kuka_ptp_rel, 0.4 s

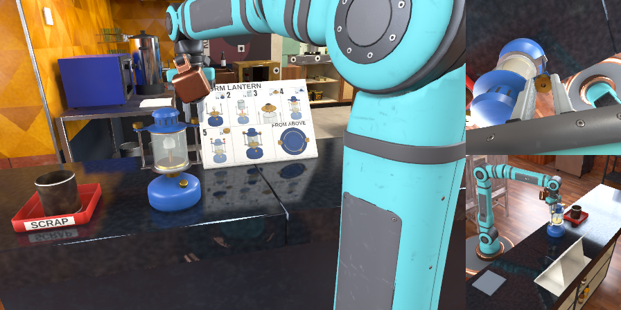R joints 3 -3 95 0 88 -146, 625 -32 1034, 0 0 -100, -61 -80 0, 23. Camera -83 282 1224, 80 -48 -36, -53 -85 -3

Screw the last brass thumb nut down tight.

PTP_REL {A1 0.01, A2 0.03, A3 -0.02, A4 0.01, A5 0.13, A6 32.93}
GRIP(0.0)
